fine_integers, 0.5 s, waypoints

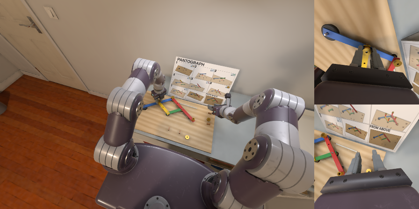R 548 -175 123, 61 35 -71, 49 -87 0, 34. L 521 187 55, 0 0 -100, 77 -63 0, 26. Base. Head 19 57. Camera 10 23 836, 51 18 -84, 33 -95 0
54805,-17546,12272,-26516,-6933,-10837,3408,52122,18722,5530,28387,13446,5,2575,0,0,0,3322,9960

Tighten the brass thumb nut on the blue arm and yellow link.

54814,-17537,12267,-26513,-6931,-10838,3408,52089,18768,5538,29513,10756,-5,41,7,9,1,3327,9960
